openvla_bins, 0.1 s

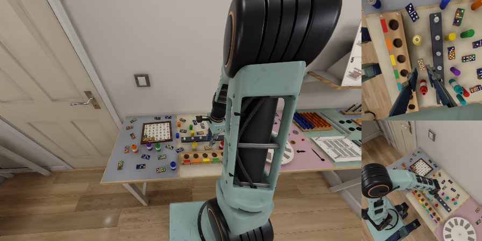R 171 116 696, 1 71 71, -20 -69 69, 30. Base. Head -3 45. Camera 1500, 0 -71 -71

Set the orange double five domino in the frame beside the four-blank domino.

128 134 133 128 128 128 55 128 128 128 128 128
